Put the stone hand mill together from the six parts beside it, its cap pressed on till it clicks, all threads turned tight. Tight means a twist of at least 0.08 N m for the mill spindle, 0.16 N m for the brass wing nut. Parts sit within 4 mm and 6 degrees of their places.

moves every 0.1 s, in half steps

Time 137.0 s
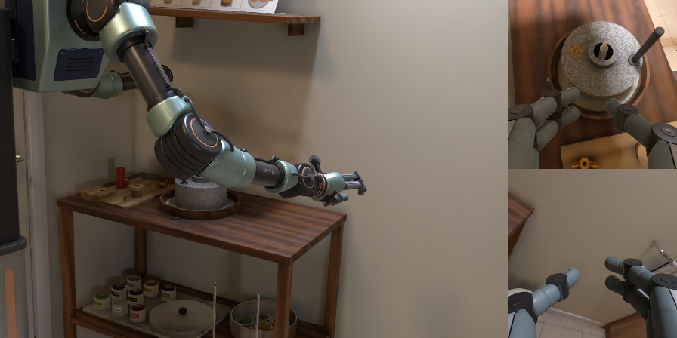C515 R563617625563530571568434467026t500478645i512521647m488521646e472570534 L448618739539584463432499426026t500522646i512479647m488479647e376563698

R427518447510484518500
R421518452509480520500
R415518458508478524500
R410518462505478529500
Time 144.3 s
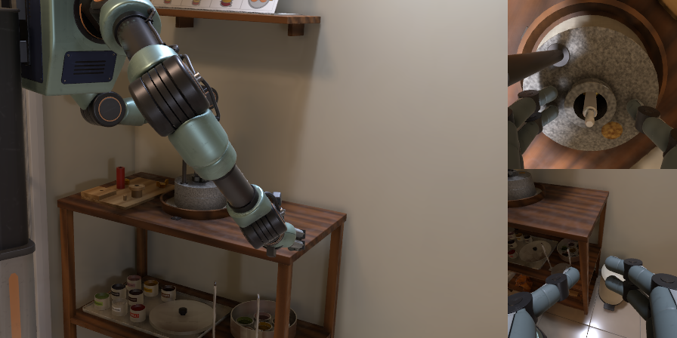C515 R520629572520547586598493481026t500478645i512521647m488521646e469540490 L464634718500600500490500600073t500546646i512455647m488455647e401578670

hold
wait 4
L498498499
hold
hold
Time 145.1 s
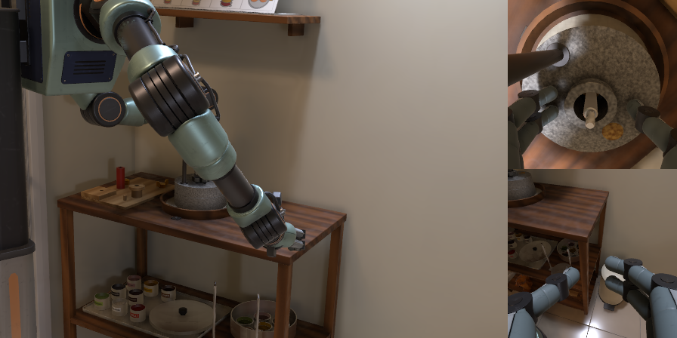C515 R520629572521547586598493481026t500478645i512521647m488521646e469540490 L464635718500600500490500600073t500546646i512455647m488455647e401579670

hold
Lt500496500i500505500m500505500
hold
Lt500496500i500505500
Lt500496500i500505500m500505500
Lt500495500i500505500m500505500
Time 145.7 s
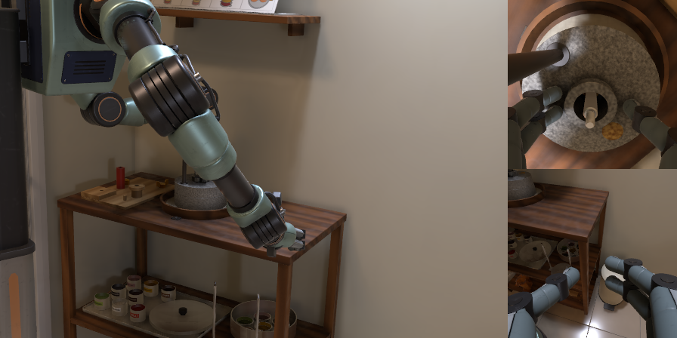C515 R520629572520547586598493481026t500478645i512521647m488521646e469540490 L464635718500600500490500600065t500542646i512460647m488460647e401579670

Lt500495500i500505500m500505500
Lt500495500i500505500m500505500
Lt500495500i500505500m500505500
Lt500495500i500505500m500505500
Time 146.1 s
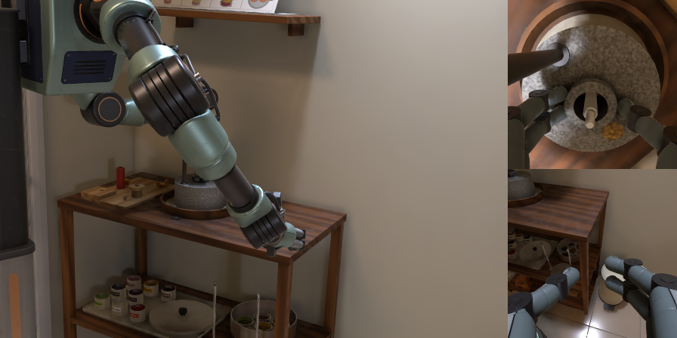C515 R520629572520547586598493481026t500478645i512521647m488521646e469540490 L464635718500600500490500600052t500535646i512466647m488466647e401579670

Lt500494500i500505500m500506500
Lt500494500i500500499m500501500
L497498501t500490497i500507498m500507498
Lt500480494i500516496m500516496
Lt500472489i500523494m500524493
L498496499
L498494499t500472490i500523494m500524493
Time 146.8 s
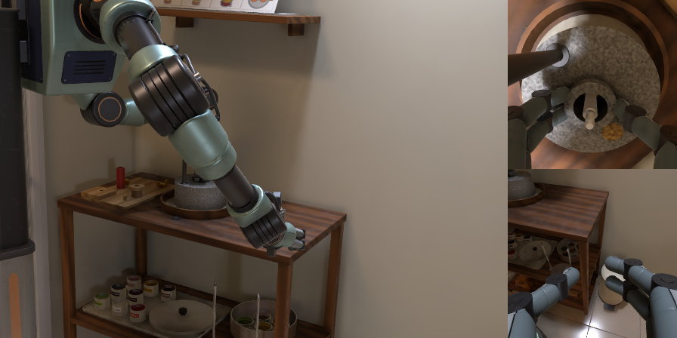C515 R520629573520547586598493481026t500478645i512521647m488521646e469540490 L464635718500600499490501600044t500530645i512469646m488469647e401579670

L498490499
L498488499
L498486499503492499500
L498486499503478499500
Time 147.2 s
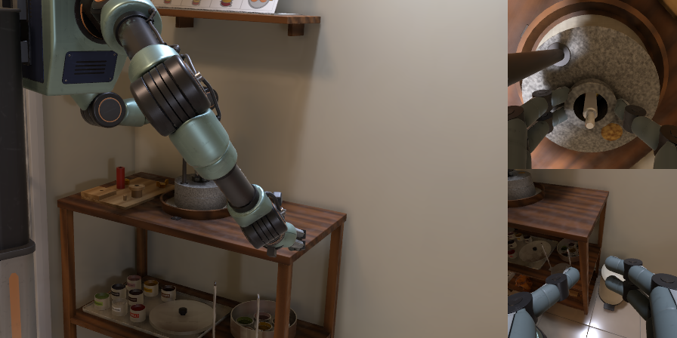C515 R521629573520547586598493481026t500478645i512521647m488521646e469540490 L464634718500600500486500599044t500530645i512470646m488469647e401579670

L498486499500462500500
L498488499500450500500
L497488501501440498500
L497488501501432498500
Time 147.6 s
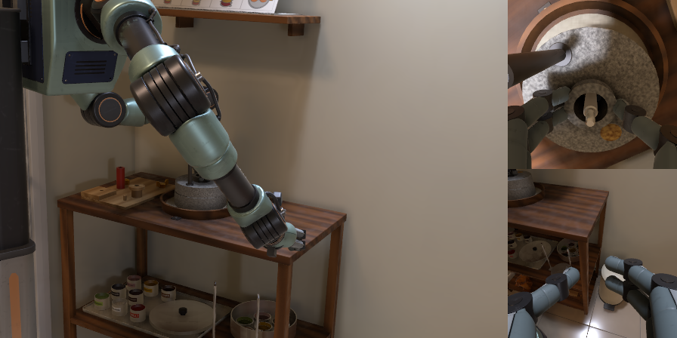C515 R521629573520547586598493481026t500478645i512521647m488521646e469540490 L464634718500600500449500586044t500530645i512470647m488469647e401579670

L496488499500424500500
L496488499500418500500
L496490499501416498500
L496490499501414498500
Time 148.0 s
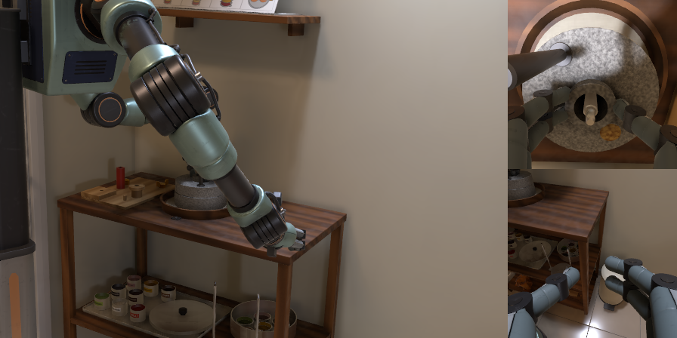C515 R521629573520547586598493481026t500478645i512521647m488521646e469540490 L464634718500600500409500541044t500530645i512470647m488469647e401579670

L497490497500416500500
L497490497500420500500
L496490499501424498500
L496490499501434498500
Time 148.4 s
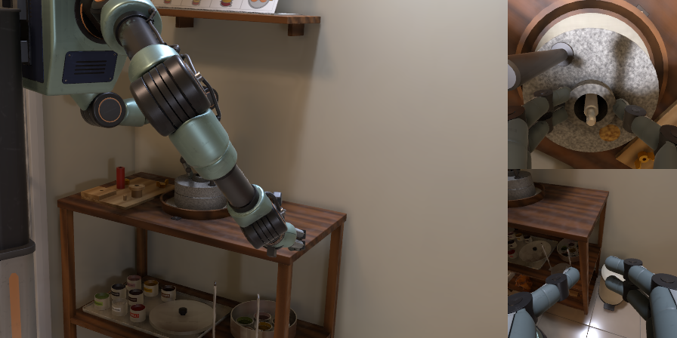C515 R521629573520547586598493481026t500478645i512521647m488521646e469540490 L464634718500600500401500485043t500530645i512471647m488469647e401579669

L496490499500442500500
L498490499500452500500
L498490499501466498500
hold
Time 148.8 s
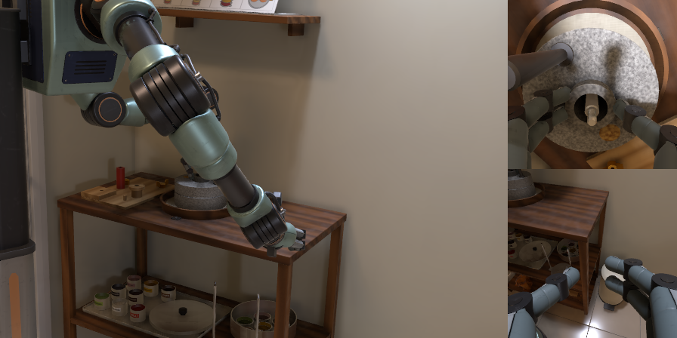C515 R521629573520547586598493481026t500478645i512521647m488521646e469540490 L464634718500600500410500456043t500530645i512471647m488469647e401579670

hold
L496494499
L496496499
L496498499
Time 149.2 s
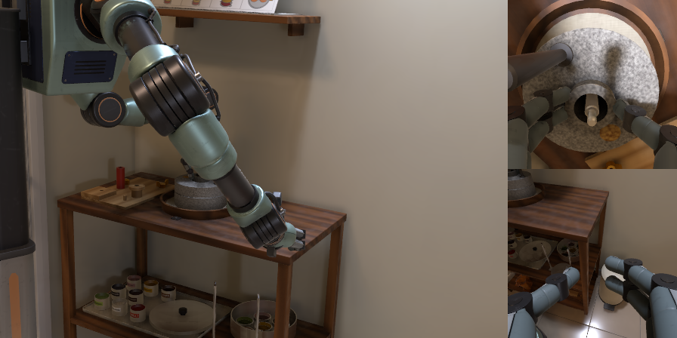C515 R520629573520547586598493481026t500478645i512521647m488521646e469540490 L464634718500600500410500456043t500530645i512471647m488469647e401579670

L496500499500498500500
hold
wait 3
L494500498
hold
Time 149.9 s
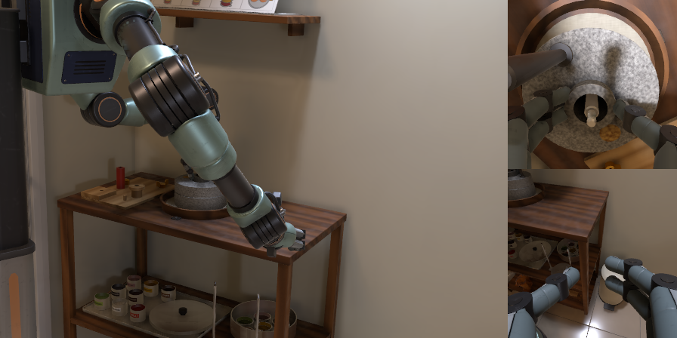C515 R521629573521547586598493481026t500478645i512521647m488521646e469540490 L464634718500600500411500455043t500530645i512470647m488468647e401579670

hold
L496494499
L496488499
L497488497
L498488495
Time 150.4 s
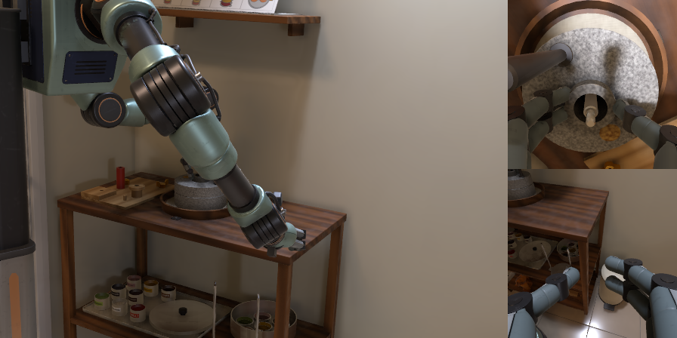C515 R521629573520547586598493481026t500478645i512521647m488521646e469540490 L464634718499600500411499455043t500530645i512470647m488468647e401579669

hold
hold
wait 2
L498492499
L498494499
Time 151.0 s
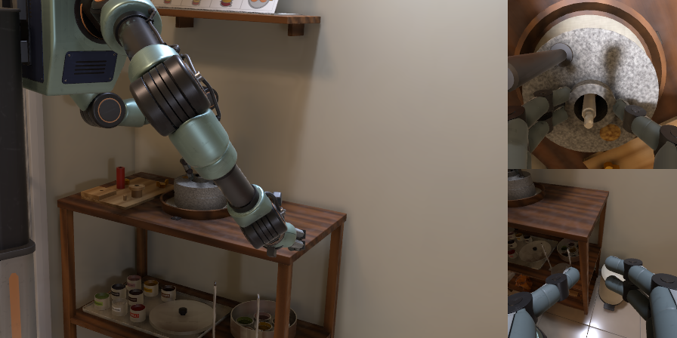C515 R521629573520547586598493481026t500478645i512521647m488521646e469540490 L464634717499600500411499455043t500530645i512471647m488469647e401579669

L498496499
L498498499
L498500499
hold
